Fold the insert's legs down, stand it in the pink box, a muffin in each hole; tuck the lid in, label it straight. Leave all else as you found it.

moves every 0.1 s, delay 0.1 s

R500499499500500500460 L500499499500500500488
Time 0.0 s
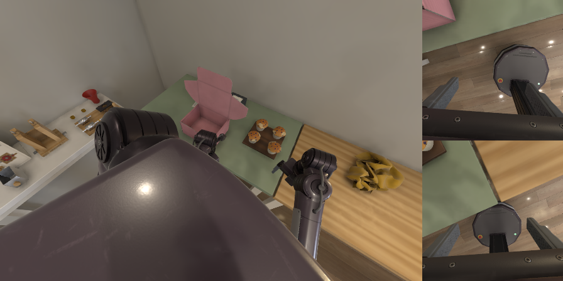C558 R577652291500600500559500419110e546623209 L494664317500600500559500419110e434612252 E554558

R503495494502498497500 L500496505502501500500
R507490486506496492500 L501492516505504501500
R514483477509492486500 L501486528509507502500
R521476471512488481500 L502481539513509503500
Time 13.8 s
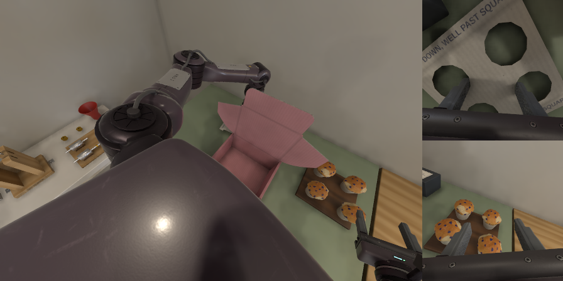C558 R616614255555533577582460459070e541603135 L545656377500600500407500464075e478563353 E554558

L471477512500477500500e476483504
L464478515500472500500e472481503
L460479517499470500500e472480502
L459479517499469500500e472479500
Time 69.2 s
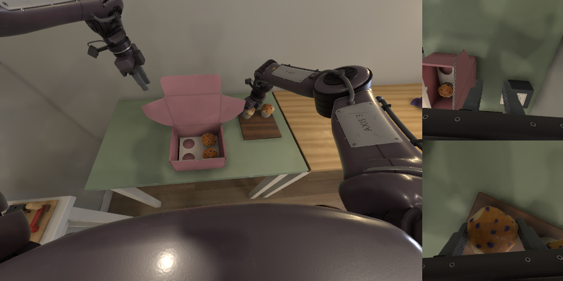C557 R551653394489598515583500556074e572555313 L435592370517599501491500600031e417515290 E494557

hold
hold
R500499498500500500497
hold
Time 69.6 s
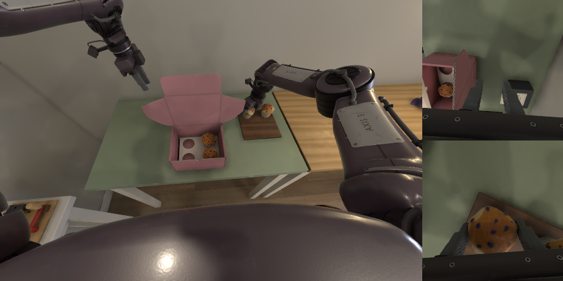C557 R551653394489598516583500556072e573554313 L435592370517599501491500600031e417515290 E494557

R500499497
R500499497500500500497
hold
hold
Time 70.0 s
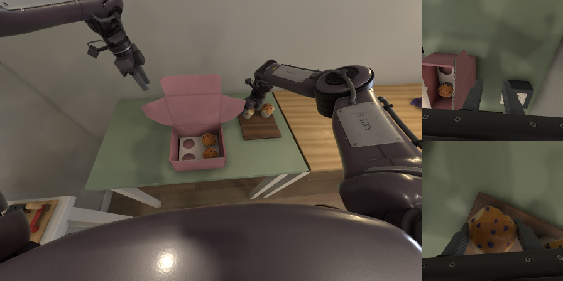C557 R551653394489598516583500556069e573555313 L435592370517599501491500600031e417515290 E494557

R500499497500500499497
hold
R500497498500500500500
R500488497500500500497
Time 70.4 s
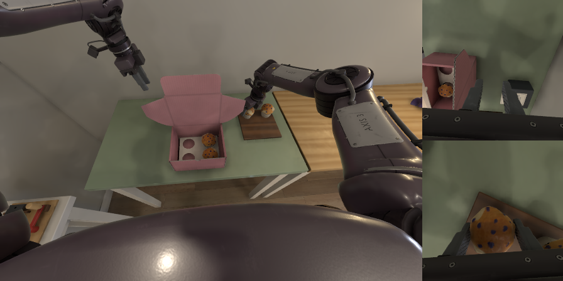C557 R551653394490598516583500557066e572554313 L435592370517599501491500600031e417515290 E494557

R501479495500500500500
R504476483499498501500
R506476469497495501500
R506478457496493502497e534479485
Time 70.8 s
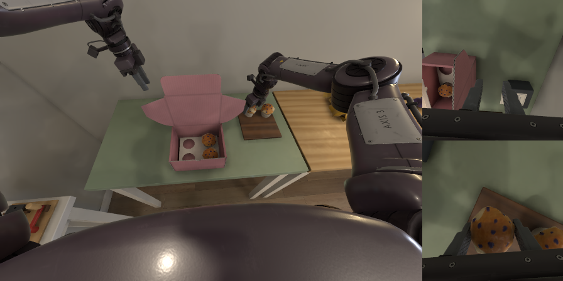C557 R552645389489598515581501558064e578549311 L435592370517599501491500600031e418515290 E494557

R505481450496492502496e535480481
R501482447495492502508e530484481
R495482448495492502508e525489482
R486482450496493501500e518490485
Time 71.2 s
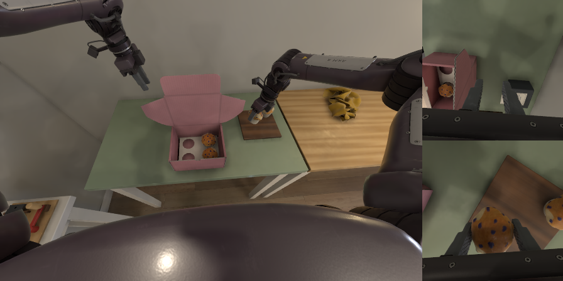C557 R553637368485599507574507567062e595540302 L434592370517599501491500600031e417515290 E494557

R479483452496494501508
R473482457497496501500
R468482461499498500500
R462482466500498500500
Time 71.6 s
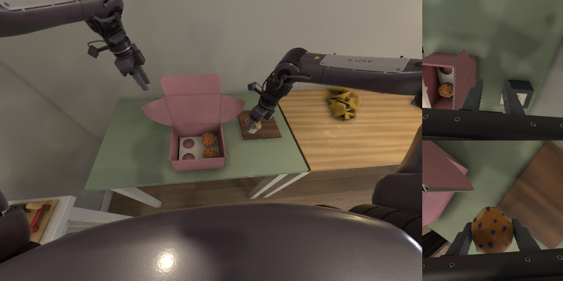C557 R543629349483598502568510572061e603536295 L434592370517599501491500600031e417515290 E494557

R459483469499498500500e486491509
R456484474e478489514
R453486479499498500500e474491517
R451490482e468495520
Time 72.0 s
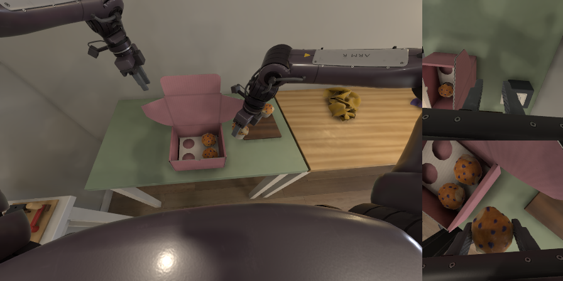C557 R525622337484599501567510574061e599532298 L435592370517599501491500600031e418515290 E494557

R450493483e465496520
R449496485e463497519
R449499486
R449502487500499500500
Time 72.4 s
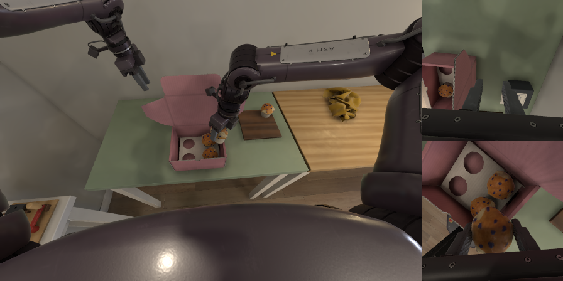C557 R503620330484599500566511574061e585530306 L435592370517599501491500600031e418515290 E494557

R450503487
R450504488e455504511
R453505488e455503507
R462504490
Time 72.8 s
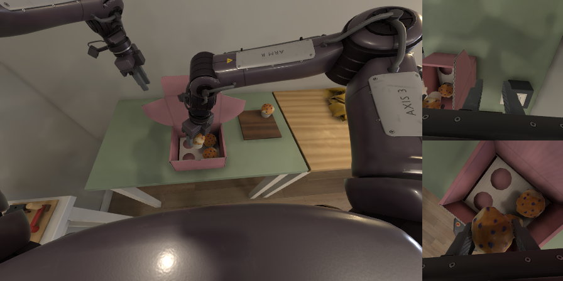C557 R481622325484599500565511575061e565532312 L435592370517599501491500600031e418515290 E494557

R474502492
R488500496
hold
R502499499500500501500
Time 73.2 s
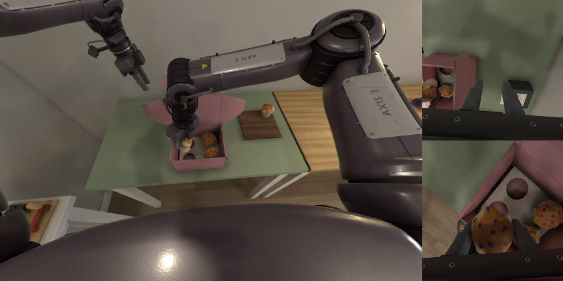C557 R471623323484599500565510575061e553533313 L435592370517599501491500600031e418515290 E494557

R502499499
R501500499
R501508499
R502518499
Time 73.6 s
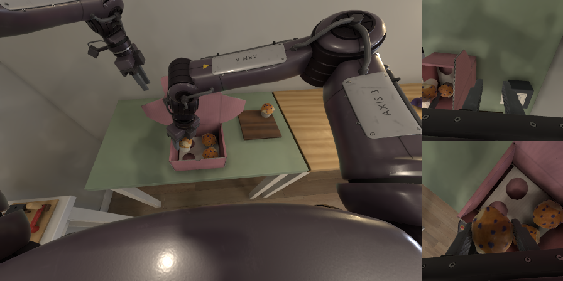C557 R471623323483599500565511575061e553533313 L435592370517599501491500600031e418515290 E494557

R502527500
R502532500e494517503
R501534499e494518503
R501534498e492519502
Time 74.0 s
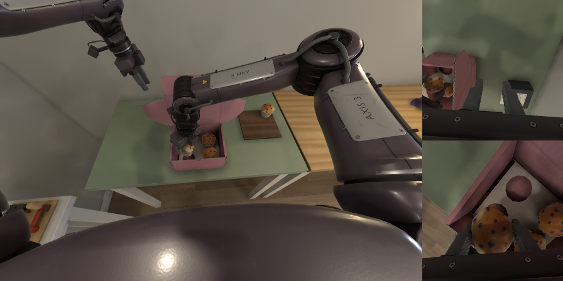C557 R471636323483599500565511575061e552539314 L435592370517599501491500600031e418515290 E494557

R501530498
R502524499
R501518499
R501515499
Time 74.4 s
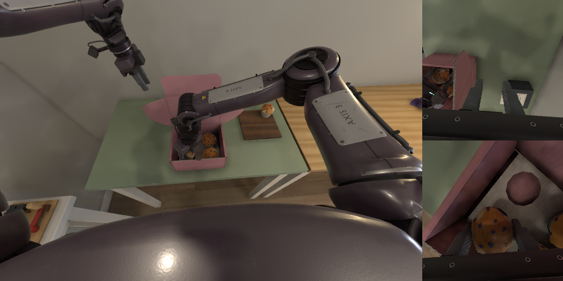C557 R471650323483599500565511575061e549548315 L435592370517599501491500600031e418515290 E494557

R501512499
R502511499500500500518
R502506499
R501501499
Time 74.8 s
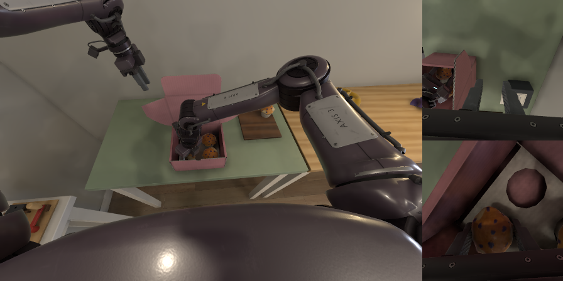C557 R471655323483599500565511575061e548551315 L435592370517599501491500600031e418515290 E494557

hold
hold
hold
hold
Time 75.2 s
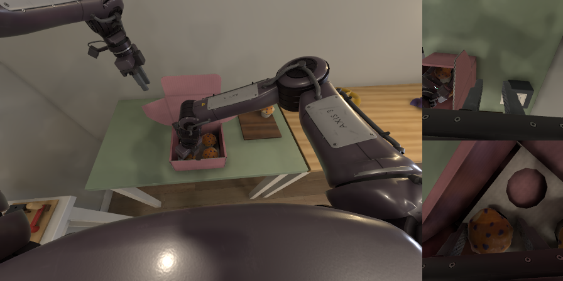C557 R471655323483599500565511575079e548551315 L435592370517599501491500600031e418515290 E494557

hold
hold
hold
R503500499
R503500500
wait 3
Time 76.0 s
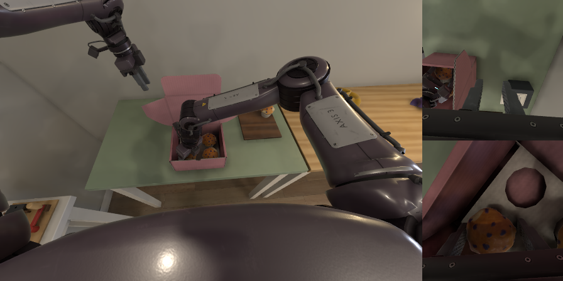C557 R472655323483599500565511575079e549551315 L435592370517599501491500600031e418515290 E494557

R501488499
R501475499e504484500
R501462499e504478499
R501454498500500500507e507474498
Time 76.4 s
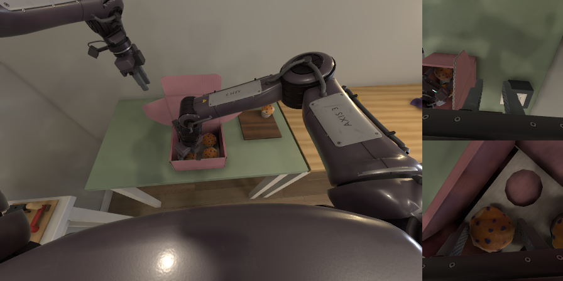C557 R472650323483599500565511575079e550547315 L435592370517599501491500600031e418515290 E494557

R505453500
R512459502
R528474507
R544489513501501500500e539493496
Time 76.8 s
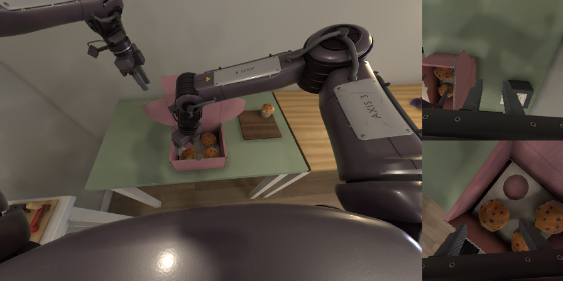C557 R475629324483599500565511575086e559535314 L435592370517599501491500600031e418515290 E494557

R552497515e544494493
R553497514501501500500e544495490
R552498513501502500500e543497487
R551497514
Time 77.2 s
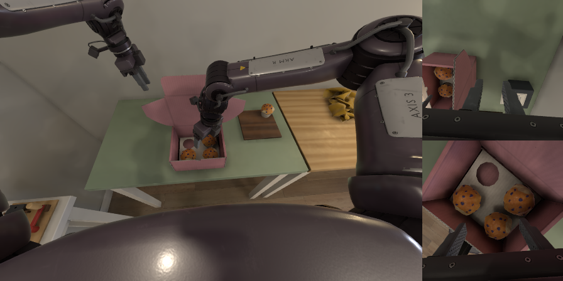C557 R497627331483599502567510574086e579533309 L435592370517599501491500600031e418515290 E494557

R551498514501501500500
R551498515502502500500
R550499516502503500500e532501481
R550500517502503500500e528501481
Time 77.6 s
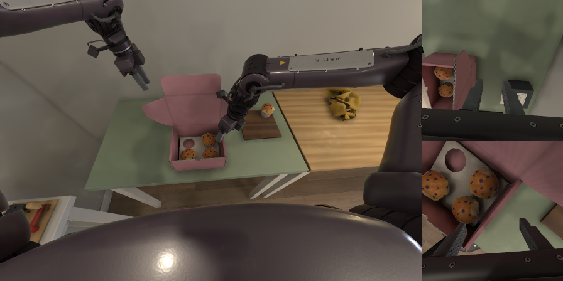C557 R517626337482598504568509573086e593534303 L435592370517599501491500600031e418515290 E494557

R549501520502503500500e525503482
R548501522502503500500e519504485
R545501525502503500500e513504489
R543502528502503500500e507504494
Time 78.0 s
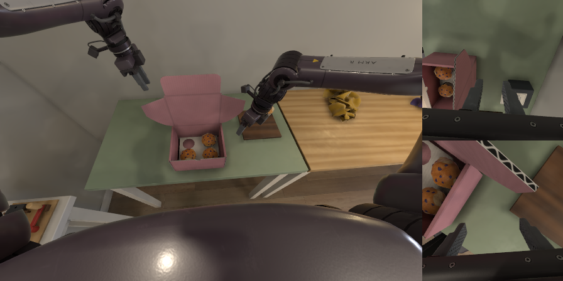C557 R539627346482598508571508570086e604535294 L435592370517599501491500600031e417515290 E494557

R542502531503504500500e503504498
R540502534504505499500
R538504536504505499500
R536506538504504500500e494512509
